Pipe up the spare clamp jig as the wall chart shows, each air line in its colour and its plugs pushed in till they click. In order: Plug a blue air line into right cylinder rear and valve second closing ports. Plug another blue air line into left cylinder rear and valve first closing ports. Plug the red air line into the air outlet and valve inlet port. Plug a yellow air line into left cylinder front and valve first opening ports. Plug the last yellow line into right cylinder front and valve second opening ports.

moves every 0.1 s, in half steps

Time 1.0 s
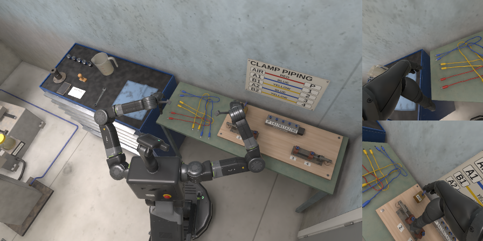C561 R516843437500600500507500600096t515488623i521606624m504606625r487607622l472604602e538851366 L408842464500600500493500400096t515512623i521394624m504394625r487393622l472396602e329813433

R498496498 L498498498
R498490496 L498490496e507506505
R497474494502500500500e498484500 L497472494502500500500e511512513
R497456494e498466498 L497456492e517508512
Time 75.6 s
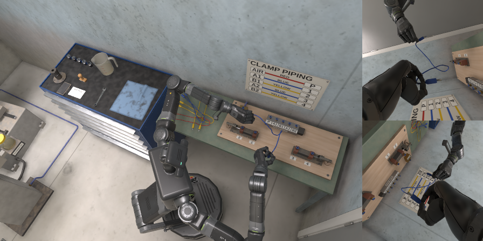C561 R557820366581533549446510583000t518538608i519552609m507544569r490541561l479540555e521834258 L542820420590538521470520593000t517462607i519449609m507455562r490457556l478458551e437819482

R581522546e527508552 L596522517500494504500
R581526546 L594526515500496502500
R581528546m500500501 L596528515500496502500
R581530546 L596532513498496502500
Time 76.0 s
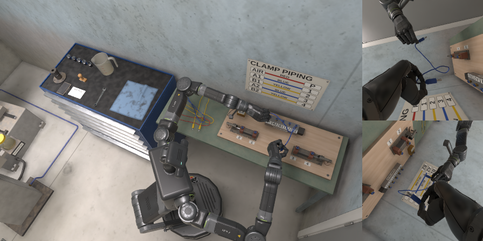C561 R575825377581533549446510583000t518538608i519552609m507544569r490541562l479540556e526837271 L564826424588542524466519592000t517462607i519449609m507455562r490457556l478458551e451819476

R581532544500502498500r500499501l500500501 L594532513498496502500e565504462
R579534545 L594536515e568504455
R575538543 L592536515500496500500
R568546540 L582546516
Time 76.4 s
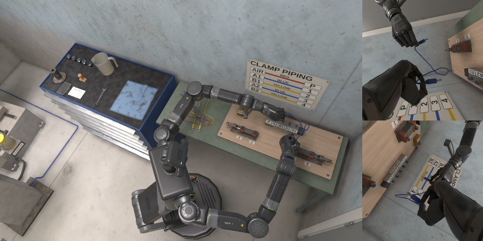C561 R595834388581533548446511584000t518538608i519552608m507544570r490540563l478540557e530840286 L587835428586544526463519591000t517462607i519449609m507455562r490457556l478458551e466821467

R562552534 L570554519500498500500
R549562527 L556566523
R536568523 L547574524
R526570516 L534576521
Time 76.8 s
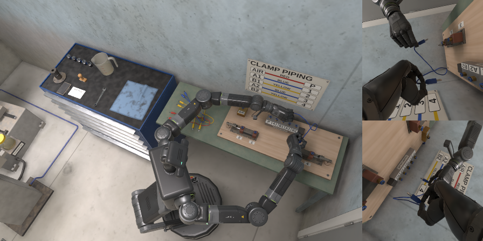C561 R607848395581533548446511584000t518538608i519552608m507544570r490540563l478540557e530846298 L601849433585545526462519591000t517462607i519449609m507455562r490457556l478458551e475834459

R517566510r500501499l501500499 L524570516t503479486i505520484
R508556503e498524516 L513556511t503480486i505519484
R502542502 L504542504t502484490i503515488m500499499r500499499l500500499
R500526498m500500499 L498526500t502489493i503512492
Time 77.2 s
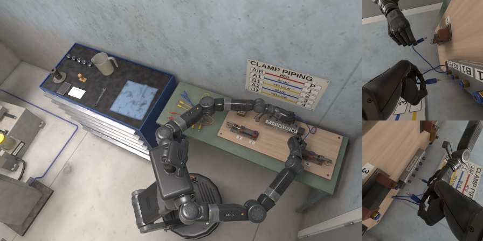C561 R610860397582532548446511584000t518538608i519552608m507544570r490541562l479540556e529852301 L604861435586545526462519591000t517462607i519449609m507455562r490457556l478458551e478846455

R498514500 L498514498
R498502498
Lm500501501
R498498498498500500500r500500499 L496498498
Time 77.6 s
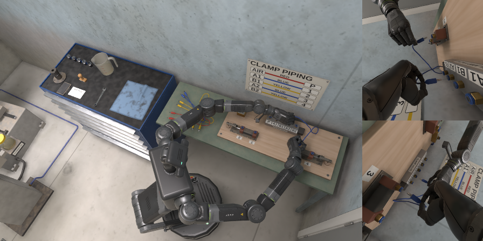C561 R610863397582532548446511584000t518538608i519552608m507544569r490541562l479540556e529853302 L605865436586544526462519591000t517462607i519449609m507454561r490456555l478458550e478847455

hold
Ll500500501
hold
hold
R496496498 L496496496
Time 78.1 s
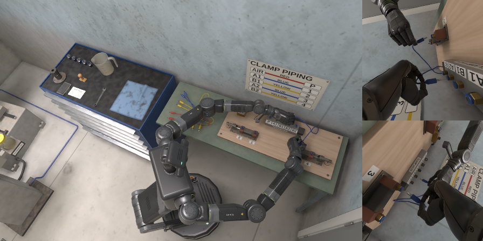C561 R610863397581533548446511584000t518538608i519552608m507544569r490541561l479540556e529853302 L605865435586544527462519591000t517462607i519449609m507455562r490456555l477458551e478847455

R494496499 L494494497l501500500
hold
hold
R498496498
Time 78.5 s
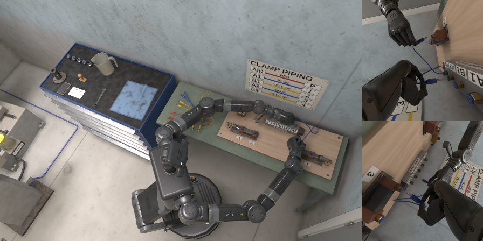C561 R609863397581533548446511584000t518538608i519552608m507544569r490541561l479540556e529853301 L604864435586544527462519591000t517462607i519449609m507455562r490456555l478458551e478847455

hold
hold
hold
L500502498498500504500
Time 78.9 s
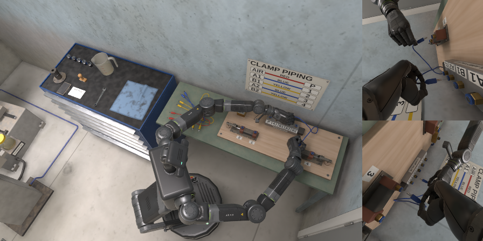C561 R609863397581533548446511584000t518538608i519552609m507544569r490541561l479540556e529853301 L604865435585545526462519591000t517462607i519449609m507455562r490456555l478458551e478847455

L502508496499500508500
L500510496e509496491
L498510498
L496508500
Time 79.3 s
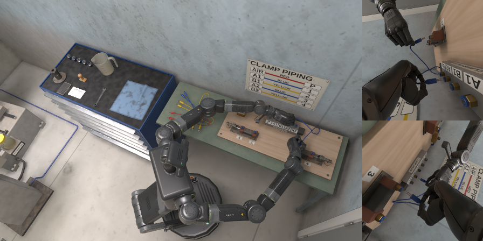C561 R609863397581533548446511584000t518538608i519552609m507544569r490541561l479540556e529853301 L605868435584548526461518590000t517462607i519449609m507455562r490456555l478458551e479846454

L496508498
L496506498
L498506498
L498506498
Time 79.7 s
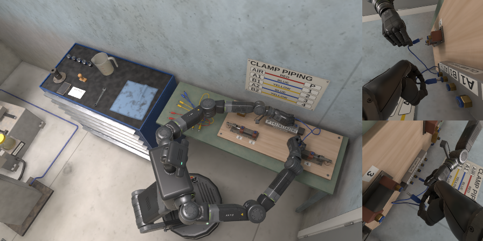C561 R609863397581533548446511584000t518538608i519552609m507544569r490541561l479540556e529853301 L605869435584547526461518590000t517462607i519449609m507455562r490456555l478458551e479848454

L496508498
L496508498
L498512498t502487493i503512491
L498516498t502485491i503514489
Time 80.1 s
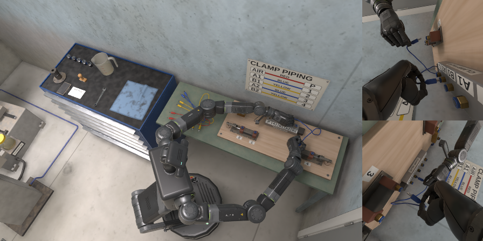C561 R609863397581533548446511584000t518538608i519552609m507544569r490541561l479540556e529853301 L605871435584547526462518590000t517462607i519449609m507455562r490456555l478458551e479849453

L498520498t503483489i504516487
L498520498t503481488i504518486
L498526498t503479486i504520484
L498530498t503477484i505521482
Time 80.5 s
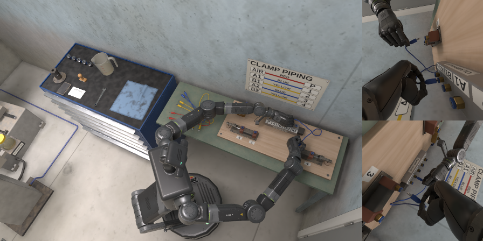C561 R609863397582533548446511584000t518538608i519552609m507544569r490541561l479540556e529853302 L605872435584547526461518590000t517462607i519449609m507455562r490456555l478458551e479851452

L498534498
L498528498t504478484
hold
hold
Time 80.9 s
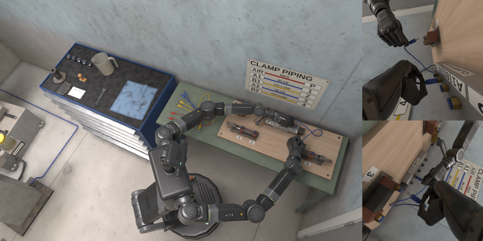C561 R609863396582533548446511584000t518538608i519552609m507544569r490541561l479540556e529853302 L605873435585546527461519590000t517461606i519448609m507455562r490456555l478458551e479852452

R498500498506500495500
R496502496509500489500
R495504494511500487500
R496500496511500485500
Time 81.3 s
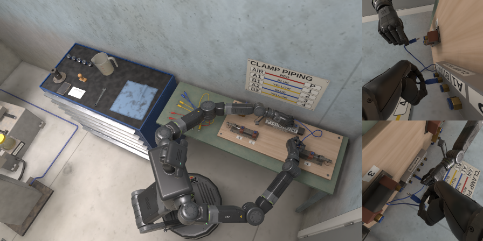C561 R608863396583525549447510584000t518538608i519552609m507544569r490541561l479540556e528857299 L605873435585546526461519590000t517461606i519448609m507455562r490456555l478458551e479852452

R496504496511500485500
R496502496511500487500
R496502496511500487500
R496502496509500487500
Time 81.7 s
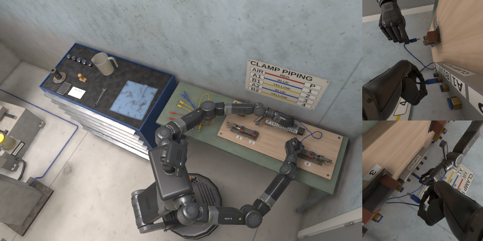C561 R607863395585511551448509585000t518538608i519552609m507544569r490541561l479540556e526864297 L605873435585546526461519590000t517461606i519448609m507455562r490456555l478458551e479852452

R498510496505500491500
R500512498
R500510500
R500510502
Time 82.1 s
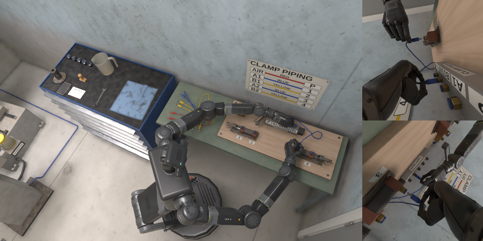C561 R607866395586508551448509585000t518538608i519552609m507544569r490541561l479540556e524868297 L605873435585546526461519590000t517461606i519448609m507455562r490456555l478458551e480852452

R500510502
R500508500
R500508500
R500508500
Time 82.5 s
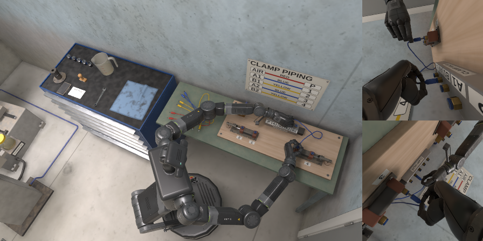C561 R607867395586508551448509585000t518538608i519552609m507544569r490541561l479540556e524869298 L605873435585546527461519590000t517461606i519448609m507455562r490456555l478458551e480852452

R498512498
R498514498
R500520498
R500520498m499500501r500500501
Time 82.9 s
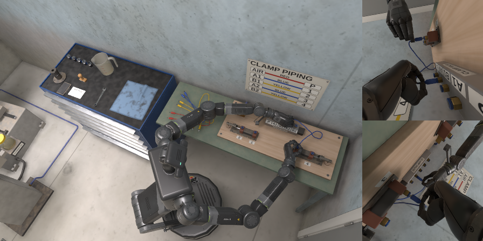C561 R607869395586507551448508585000t517538608i519552609m507544569r490541561l479540556e523870298 L605873435585546527461519590000t517461606i519448609m507455562r490456555l478458551e480852452

R500524498
R500530500
R502534500m500500501l500500501e496508500
R502538498
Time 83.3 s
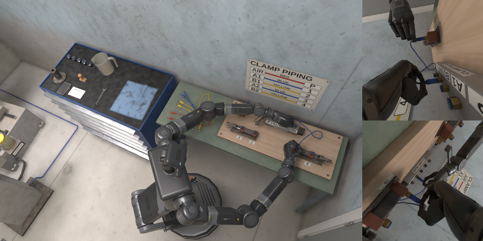C561 R607870395586506551448508585000t517538608i519552609m506544570r490541562l479540556e523871298 L605873435585546527461519590000t517461607i519448609m507455562r490456555l478458551e480852451

hold
hold
R500522498 L498518498
R500512500498500502500 L498508498500500502500
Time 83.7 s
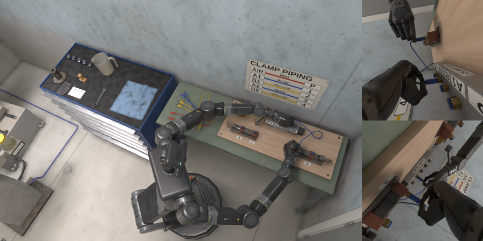C561 R607870395586507551448508585000t517538608i519552609m506543570r490541562l479540557e523871298 L604873435584547527461518590000t517461607i519448609m507455562r490456555l478458551e480852452

R500502500500500500500 L500498498
R500492500502500498500 L498488498500500500500
L498488498
Lt503479486i505520484
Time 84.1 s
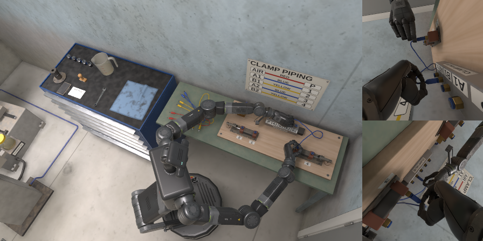C561 R607870395586506551449508585000t518538607i519552608m506543570r490541562l479540557e523871297 L605872435584547527461518590000t518462607i519449609m507455562r490456555l478458551e479850453

R496492498 Lt503479485i505520483
Lt503478484i505521482
hold
Rt500507496
R496496498t501507496i502493496 L496496498
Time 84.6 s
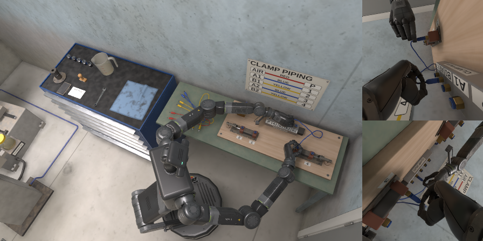C561 R607870395586506551449508585000t518538607i519552608m506543570r490541562l479540557e523871297 L605872435584547527461518590000t518462607i519449609m507455562r490456555l478458551e479850453

Rt501508496l500500499
Rm500500499r500500499
Rt499506497i498494497
Rr499500500
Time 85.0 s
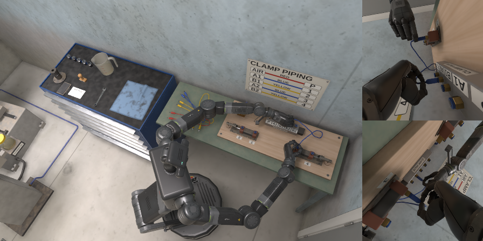C561 R607870395586506551449508585000t518538608i520552609m506544570r490541562l478540556e523871297 L605872435584547527461518590000t518462607i519449609m507455562r490456555l478458551e479850453

Ri499494497m500500501r500500501l501500501
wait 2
Ri501495497 Lt503478485i505520483r500501501
Rt500502498i500500498m500500501r500500501l500499501 Lt502486490i503512489m500501504r500502502l500501501
Rt500496499i499507499m500500502r500500502l500500502 Lt501500498i500497496m499500507r500502507l501502504
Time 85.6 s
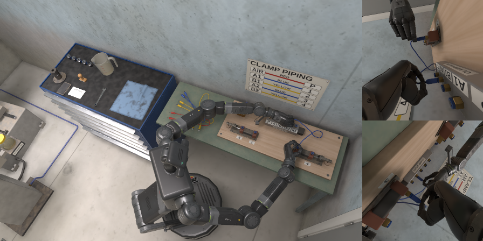C561 R607870395586506551449508585000t518538607i519552608m506543571r490541563l479540557e523871297 L605872435584547527461518590000t518462607i519448609m507455563r490457556l478458551e479850453

Rt500493500i499511499m500500502l500500502 Lt500507500i499489499m499501510r500503507l501502506
Rt500492501m500500502r500500502l500500502 L494494497t500509500i499488499r500501508
Rt500495500m500500502 Lt499509501i498490501m500500505
Rr500499501 Lt499503500i499497500r500500502l500500502
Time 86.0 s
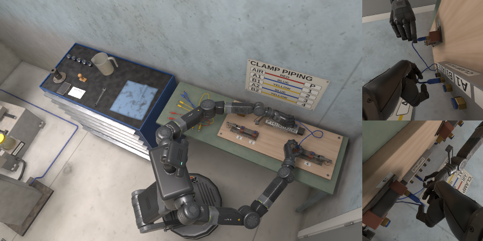C561 R607869395586505551449508585007t518531607i518563607m506543573r490541565l479539559e523871297 L605871435584546527461519590008t518469606i518437607m506456573r490460565l479460557e479850453

Rt500500499 Lm500500501r500500501
R496498498 Lt500501500i500499500l500500502
R492494497 L492494497
R485488491 L485488493
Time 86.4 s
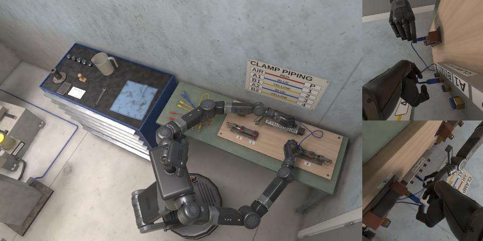C561 R607869395586506551449508585008t518531606i518563607m506543574r490540566l479539560e523871296 L604872435584547526461518590010t517471606i518435607m506456574r490460566l478460559e478850454

R479474486 L475476492
R472460481 L467466489
R466446479500498504500 L459448490500502502500
R464438481497498508500 L451438491500504504500
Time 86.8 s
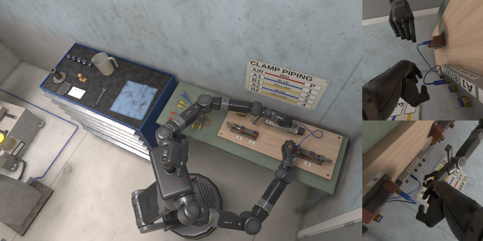C561 R602864392586506551449508585008t518531606i518563607m506543574r490540566l479539560e524868288 L600867433584547527461518590011t517471606i518435607m506456574r490460566l478460559e474843461

R468440485493498515500 L441432496501506506500e460446542
R475454488492498521500e516444478 L430438501503512508500e456458543
R481470492489496529500 L418446508503518510500e444476546
R483480494487496533500 L409452511503520512500
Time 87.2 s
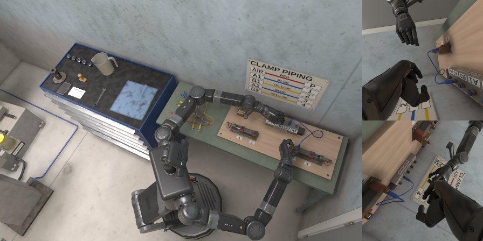C561 R596854389583519552446505584008t518531606i518563607m506543574r490540566l479539560e527856283 L587853433584550522467515593011t517471606i518435607m506456574r490460566l478460559e464833470

R485486493485496536500 L405456513505522514500
R485488493485498534500 L403458514505524514500
R485488495487502533500 L401464514506526516500
R483488496487508531500 L401470514506524516500e442490528
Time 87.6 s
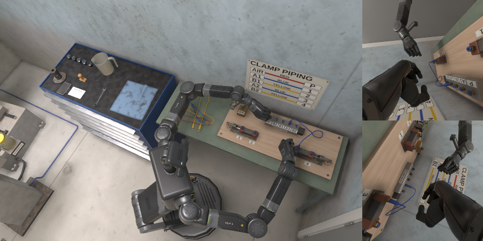C561 R593852387573547549444500583008t518531606i518563607m506543574r490540566l479539560e529848285 L564844435581558509483509598011t517471606i518435607m506456574r490460566l478460559e451832478

R484488498487514527500 L401474514505524514500e446490523
R484490498486522523500 L399480514503524514500e444496522
R484488498488526521500 L397488514504526516500e444500520
R484490498488528521500e505456514 L397494514506526516500e445500517
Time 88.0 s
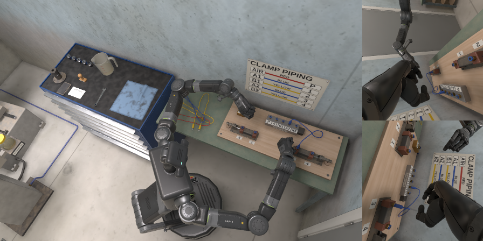C561 R590851386569564533457499590008t518531606i518563607m506543574r490540566l479539560e530840286 L542841438575566498499504600011t517471606i518435607m506456574r490460566l478460559e437830483

R486490497486530521500 L399492514505524514500e447498513
R486488497488530521500 L397492512503524514500e445500511
R483492496492532519500 L397494512504526516500e447500509
R483490496497532512500 L403492512506524516500
